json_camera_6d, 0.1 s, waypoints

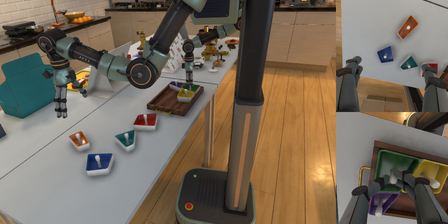R 142 -182 1435, 9 86 51, -18 51 -84, 7, tips 0 -13 145, 12 11 146, -12 13 146. L -357 -32 859, 7 85 53, 25 -53 81, 126, tips 0 75 145, 12 -74 147, -12 -74 147. Base. Camera 686, -7 -85 -53
{"right": {"position": [0.142, -0.182, 1.435], "rotation": [0.980, 0.010, -0.199, -0.176, 0.514, -0.839], "gripper": 0.007, "thumb": [0.000, -0.013, 0.145], "index": [0.012, 0.011, 0.146], "middle": [-0.012, 0.013, 0.146]}, "left": {"position": [-0.357, -0.032, 0.859], "rotation": [-0.966, -0.071, 0.247, 0.247, -0.528, 0.813], "gripper": 0.126, "thumb": [0.000, 0.075, 0.145], "index": [0.012, -0.074, 0.147], "middle": [-0.012, -0.074, 0.147]}, "base": [0.000, 0.000, 0.000]}

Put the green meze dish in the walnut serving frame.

{"right": {"position": [0.141, -0.182, 1.436], "rotation": [0.981, 0.002, -0.195, -0.167, 0.524, -0.835], "gripper": 0.000, "thumb": [0.000, -0.006, 0.142], "index": [0.012, 0.006, 0.144], "middle": [-0.012, 0.006, 0.143]}, "left": {"position": [-0.358, -0.032, 0.859], "rotation": [-0.966, -0.072, 0.247, 0.247, -0.528, 0.813], "gripper": 0.126, "thumb": [0.000, 0.075, 0.145], "index": [0.012, -0.074, 0.147], "middle": [-0.012, -0.074, 0.147]}, "base": [0.000, 0.000, -0.001]}
